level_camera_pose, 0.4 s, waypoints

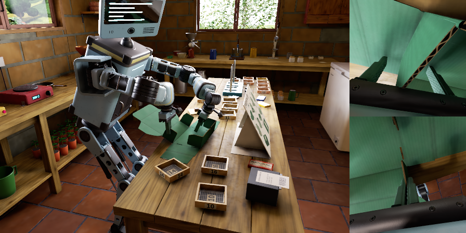R -41 575 1241, 6 100 -2, -43 1 -90, 2. L 138 628 1417, -37 92 17, -39 1 -92, 90. Base. Camera 1406, -1 37 93, 100 2 0
R490644560506600498457501410002 L534657604463592517461501408090 B500500500

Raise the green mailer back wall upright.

R495643558478597512457501410000 L534658604462591518461502408090
